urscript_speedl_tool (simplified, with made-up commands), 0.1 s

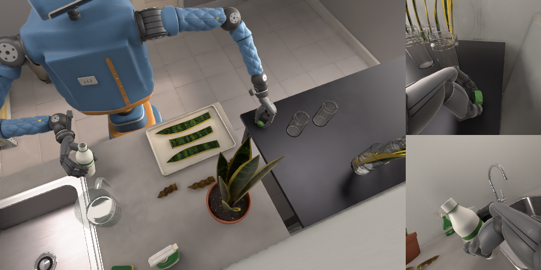R -430 864 334, 85 33 -41, -30 -34 -89, 37, tips 16 17 123, 26 69 125, 6 73 125, -15 76 121. L 280 1106 644, -28 86 -43, -87 -5 48, 15, tips 16 -22 123, 25 -65 125, 6 -44 67, -13 -41 60. Camera 1134, -1 89 46, 100 1 0

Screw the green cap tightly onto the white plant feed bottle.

right: speedl(in_tool([0.000, 0.000, 0.000, 0.00, 0.00, 0.00]), a=5)
right: rq_move(196)
right: set_thumb([0.000, 0.000, 0.000])
right: set_index([0.000, 0.000, 0.000])
right: set_middle([0.000, 0.000, 0.000])
right: set_ring([0.000, 0.000, 0.000])
left: speedl(in_tool([-0.042, 0.001, 0.007, -0.01, 0.38, -0.23]), a=5)
left: rq_move(253)
left: set_thumb([0.000, 0.000, 0.000])
left: set_index([0.000, 0.000, 0.000])
left: set_middle([0.000, 0.000, 0.000])
left: set_ring([0.000, 0.000, 0.000])
